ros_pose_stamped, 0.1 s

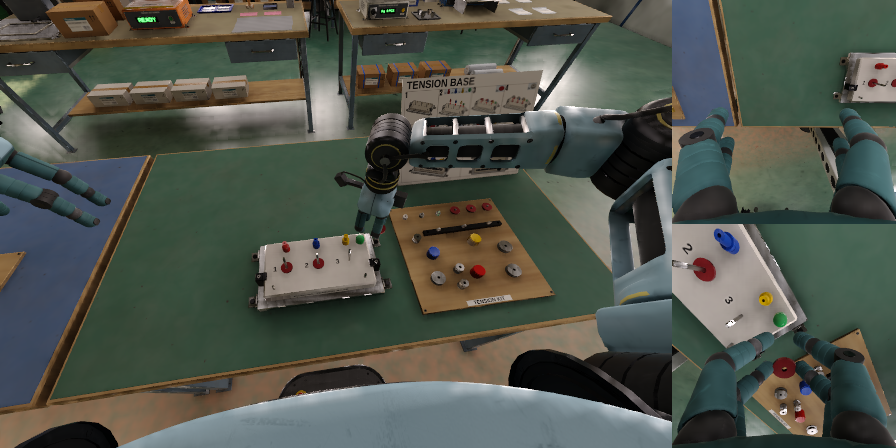R 434 -134 115, 0 0 -100, 85 -52 1, 19, tips 19 -18 131, 19 17 131, -19 19 131, -19 -19 131. L 378 362 311, 0 0 -100, 0 -100 0, 112, tips 19 66 131, 19 -66 131, -19 -66 131, -19 66 131. Base. Camera 125 -9 570, 57 -8 -82, -13 -99 0
right_pose: {position: {x: 0.4336, y: -0.1338, z: 0.1150}, orientation: {x: 0.872, y: 0.490, z: 0.001, w: 0.003}}
right_gripper: {position: 0.0190}
right_thumb: {thumb_x: 0.0186, thumb_y: -0.0177, thumb_z: 0.1310}
right_index: {index_x: 0.0186, index_y: 0.0175, index_z: 0.1311}
right_middle: {middle_x: -0.0186, middle_y: 0.0194, middle_z: 0.1313}
right_ring: {ring_x: -0.0186, ring_y: -0.0192, ring_z: 0.1312}
left_pose: {position: {x: 0.3782, y: 0.3616, z: 0.3106}, orientation: {x: -1.000, y: 0.000, z: 0.001, w: 0.001}}
left_gripper: {position: 0.1117}
left_thumb: {thumb_x: 0.0186, thumb_y: 0.0661, thumb_z: 0.1310}
left_index: {index_x: 0.0186, index_y: -0.0661, index_z: 0.1310}
left_middle: {middle_x: -0.0186, middle_y: -0.0661, middle_z: 0.1310}
left_ring: {ring_x: -0.0186, ring_y: 0.0661, ring_z: 0.1310}
base: {forward: 0.0000, left: 0.0000, turn_left: 0.000}

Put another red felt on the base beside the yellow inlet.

right_pose: {position: {x: 0.4026, y: -0.0691, z: 0.1165}, orientation: {x: 0.831, y: 0.557, z: 0.000, w: -0.003}}
right_gripper: {position: 0.0192}
right_thumb: {thumb_x: 0.0186, thumb_y: -0.0179, thumb_z: 0.1311}
right_index: {index_x: 0.0186, index_y: 0.0178, index_z: 0.1312}
right_middle: {middle_x: -0.0186, middle_y: 0.0147, middle_z: 0.1298}
right_ring: {ring_x: -0.0186, ring_y: -0.0144, ring_z: 0.1298}
left_pose: {position: {x: 0.3782, y: 0.3621, z: 0.3104}, orientation: {x: -1.000, y: 0.000, z: 0.001, w: 0.000}}
base: {forward: -0.0002, left: -0.0002, turn_left: 0.000}
